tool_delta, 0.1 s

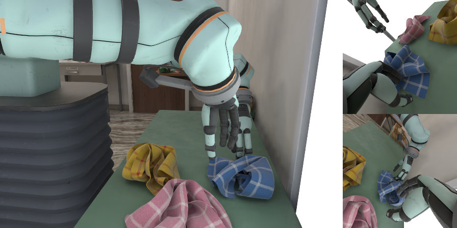R 77 178 395, 0 100 0, 56 0 83, 40, tips 13 13 104, 18 66 105, 3 66 105. L 150 265 552, 0 100 1, -6 -1 100, 36, tips 13 -15 104, 17 -63 105, 3 -64 105. Base. Camera 297, 0 29 96, 100 1 0

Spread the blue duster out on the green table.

R500500500500500500501t499499500i499500500m500500500 L509501494501500493501t500500500i500500500m500500500 B500500500
